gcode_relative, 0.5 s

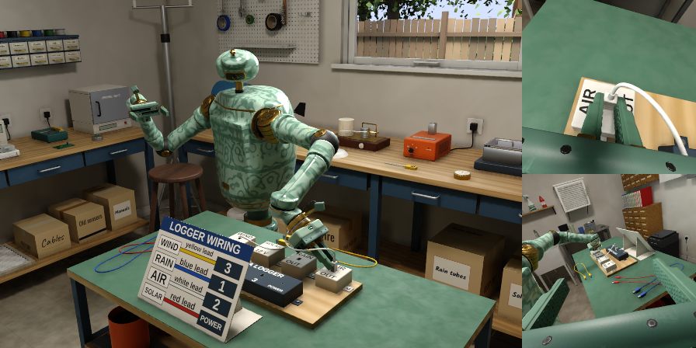R 404 -115 1243, 7 99 -9, 100 -7 -6, 110. L 269 821 961, -24 74 -63, 95 31 0, 15. Base. Camera 1063 1761 1603, -50 -81 -30, -85 53 -3

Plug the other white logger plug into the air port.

T2 G91 G1 X0.5 Y0.6 Z4.7 A0.0 B0.0 C0.0 S0.0
